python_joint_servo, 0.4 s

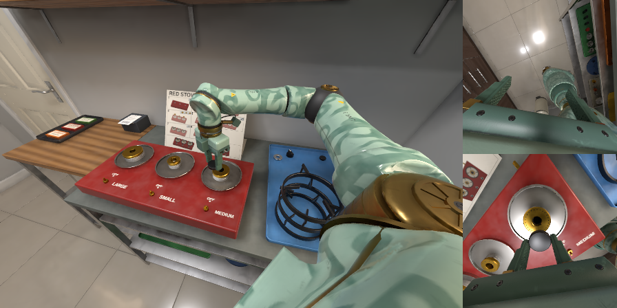R joints 100 54 -91 108 -124 110 106, 463 -259 158, 0 0 -100, -100 -5 0, 42. L joints 158 73 -130 122 155 -121 86, 357 354 283, 0 0 -100, 0 -100 0, 110. Torso joints 332. Base. Head -41 40. Camera 133 -55 518, 58 -50 -64, -65 -76 0
right.servo_j([1.746, 0.946, -1.586, 1.893, -2.156, 1.926, 1.849])
right.gripper.move(0.042)
left.servo_j([2.759, 1.276, -2.274, 2.128, 2.700, -2.118, 1.505])
left.gripper.move(0.110)
torso.move(0.332)
base.move(0.000, 0.000, 0.000)
head.move(-0.709, 0.697)

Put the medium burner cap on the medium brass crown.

right.servo_j([1.694, 1.007, -1.600, 1.879, -2.171, 1.865, 1.804])
right.gripper.move(0.032)
left.servo_j([2.759, 1.277, -2.274, 2.128, 2.700, -2.119, 1.505])
